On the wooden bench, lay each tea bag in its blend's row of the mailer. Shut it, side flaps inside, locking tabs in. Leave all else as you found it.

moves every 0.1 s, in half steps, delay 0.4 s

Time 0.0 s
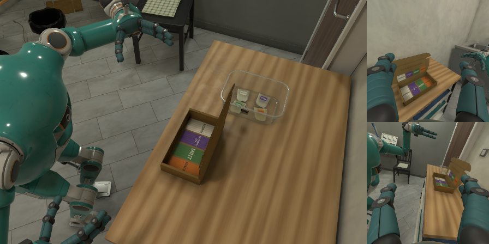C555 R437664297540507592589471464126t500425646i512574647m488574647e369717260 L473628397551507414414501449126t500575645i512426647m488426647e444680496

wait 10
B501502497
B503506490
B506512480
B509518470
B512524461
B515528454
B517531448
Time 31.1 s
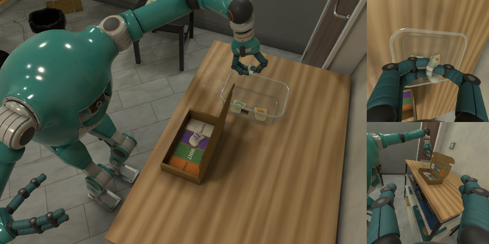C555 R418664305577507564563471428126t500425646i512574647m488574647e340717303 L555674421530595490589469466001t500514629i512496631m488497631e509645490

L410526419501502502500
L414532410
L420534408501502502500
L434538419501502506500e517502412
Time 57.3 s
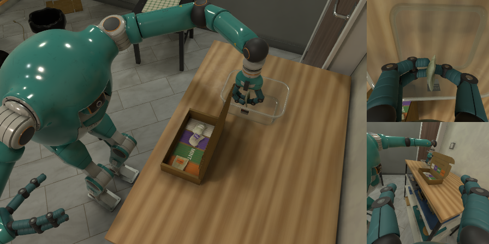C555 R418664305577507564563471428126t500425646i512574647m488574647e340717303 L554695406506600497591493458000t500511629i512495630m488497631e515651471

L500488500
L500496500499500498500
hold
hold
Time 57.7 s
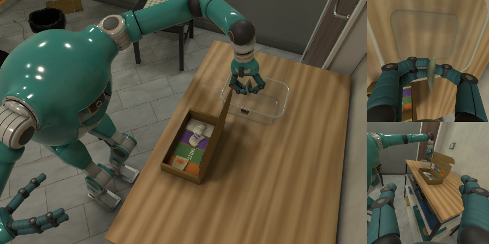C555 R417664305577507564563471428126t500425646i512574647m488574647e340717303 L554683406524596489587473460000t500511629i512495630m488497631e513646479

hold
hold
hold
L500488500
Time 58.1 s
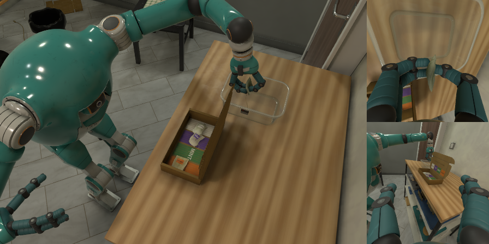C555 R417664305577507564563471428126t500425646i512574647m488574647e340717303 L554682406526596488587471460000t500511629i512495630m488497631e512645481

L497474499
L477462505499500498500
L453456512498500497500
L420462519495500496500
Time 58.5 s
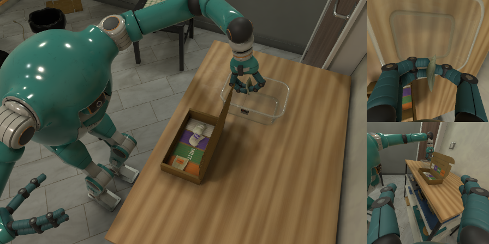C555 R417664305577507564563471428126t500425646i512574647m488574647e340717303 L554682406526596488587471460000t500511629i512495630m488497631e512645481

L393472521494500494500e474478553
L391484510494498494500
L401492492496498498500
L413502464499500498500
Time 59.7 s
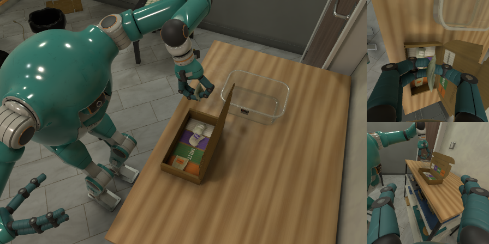C555 R418664305577507564563471428126t500425646i512574647m488574647e340717303 L510675388532593484586464463000t500511629i512495630m488497631e512637471

L496556444510500524500
L511564465513500532500
L521568480513500537500
L519560489511500529500
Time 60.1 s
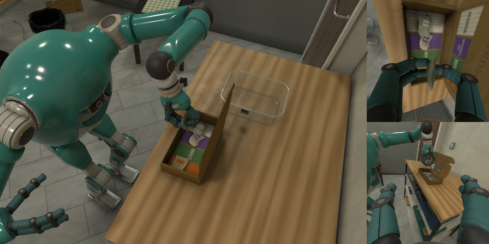C555 R417664305577507564563471428126t500425646i512574647m488574647e340717303 L501682366528595488587469463000t500511629i512495630m488497631e511637445

L512550493506500517500
L507542496
L506534499
L504520500t500498498i500500498m500500498
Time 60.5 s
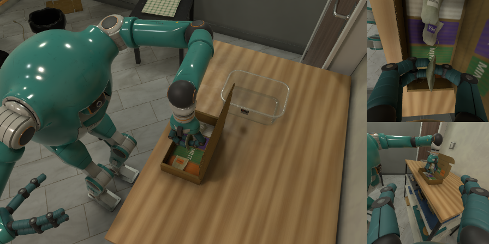C555 R418664305577507564563471428126t500425646i512574647m488574647e340717303 L503696360505600498592495461000t500511629i512495630m488496631e511647434

L502508499t500504500i500492500m500492500
Lt500508501i500488500m500487500
Lt500508501i500488500m500487500
Li500493501m500492500
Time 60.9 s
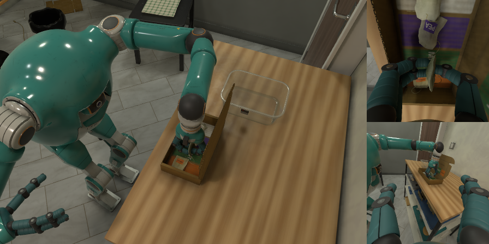C555 R417664305577507564563471428126t500425646i512574647m488574647e340717303 L504704359500600500592500461000t500511629i512495630m488496631e512653433

Lt500502500
Li500499500
hold
hold
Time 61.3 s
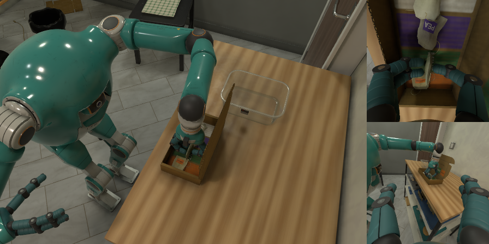C555 R417664305577507564563471428126t500425646i512574647m488574647e340717303 L504705359500600500592500461017t500518629i512484630m488484631e512653433

hold
L498492501t500504500i500496500m500496500
L497484502t500507500i500493500m500493500
L495480503t500506500
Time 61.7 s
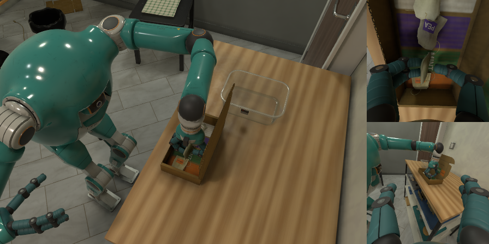C555 R417664305577507564563471428126t500425646i512574647m488574647e340717303 L504705359500600500592500461020t500520629i512482630m488482631e512653433

L493476504500500496500
L490468506495500489500
L486456508491500482500
L482438513488502472500
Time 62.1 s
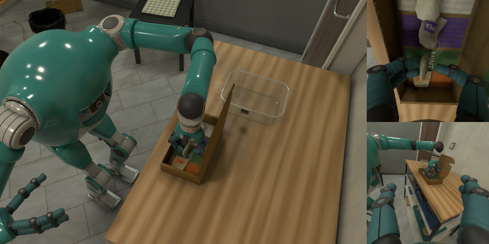C555 R417664305577507564563471428126t500425646i512574647m488574647e340717303 L504703359500600500592500461029t500524629i512478630m488478631e512653433

L482424520486504466500t500495500i500504500m500504500
L486422534484512470500t500497500i500501500m500501500
L495428550484520477500t500496499i500502499m500503499e501456567
L508434570485532488500t500501500i500501500m500501500
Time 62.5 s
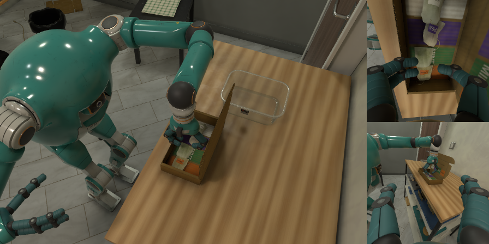C555 R418664305577507564563471428126t500425646i512574647m488574647e340717303 L502694361510599495592488461034t500526629i512475630m488475631e512648435

L516436587488542496500t500499499i500502499m500502499
L521440595489546497500t500499501i500503501m500502501
L522440594488548500500t500499500i500501500m500501500
L520446586490544499500t500497499i500502499m500503499
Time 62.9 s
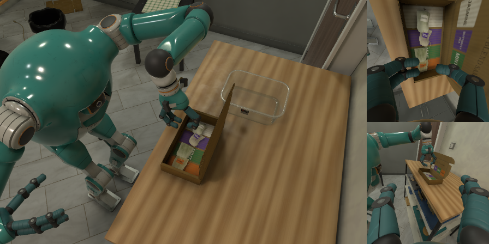C555 R417664305577507564563471428126t500425646i512574647m488574647e340717303 L500678369529594480582465454028t500523629i512477630m488478630e511637445

L516454572493536500500t500499500i500501500m500501500
L510468548496526500500t500498499i500502499m500502499
L508480528496516500500t500500501i500500501m500500501
L506492513
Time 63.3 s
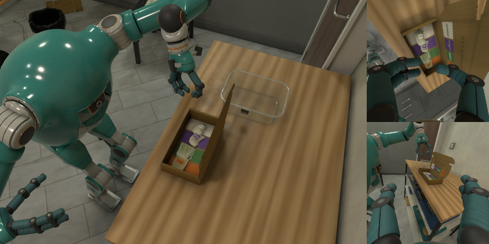C555 R417664305577507564563471428126t500425646i512574647m488574647e340717303 L505664389521590463561458433025t500522629i512479630m488479631e511637474

Lt500501501
hold
hold
hold
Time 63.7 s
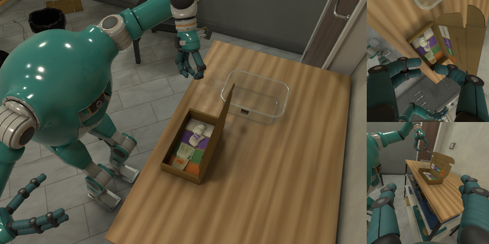C555 R417664305577507564563471428126t500425646i512574647m488574647e340717303 L507658398514589456549455425023t500520629i512480630m488481630e507639490

Lm500499500
Lt500506506i500495505m500494505
Lt500522516i500477515m500477515
Lt500539517i500459517m500459517
Lt500541510i500454509m500455509
Lt500531501
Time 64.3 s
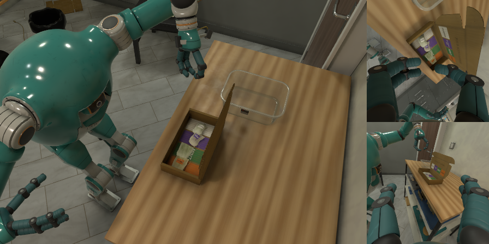C555 R417664305577507564563471428126t500425646i512574647m488574647e340717303 L507658398514589456549455425024t500521629i512480631m488480631e507639490

Lt500516498i500486498
Lt500507498i500495499m500495499
hold
Lt500502499
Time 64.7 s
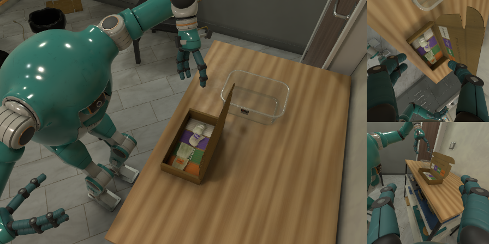C555 R417664305577507564563471428126t500425646i512574647m488574647e340717303 L507658398514589456549455425100t500558648i512441649m488441649e507639490

R503500498
R510500496500502500500
R518498491499506498500
R529498487497510499500
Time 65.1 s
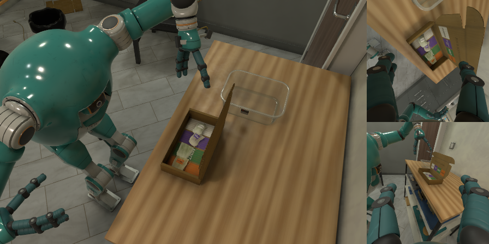C555 R417664305577507564563471428126t500425646i512574647m488574647e340717303 L507658398514589456549455425126t500574646i512426647m488426647e507639490

R539496483497512499500
R547496478496514498500
R556494473494518494500
R563492469491522494500
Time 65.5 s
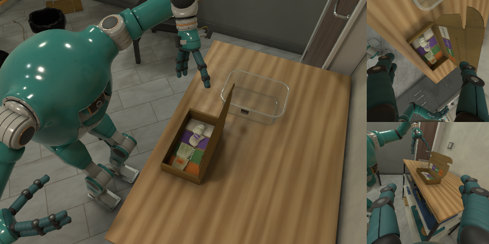C555 R420664304579507561560471426126t500425646i512574647m488574647e341717303 L507658398514589456549455425126t500575645i512426647m488426647e507639490

R570490464490524492500
R575488461488526491500
R578482459484528489500
R577476457482530485500
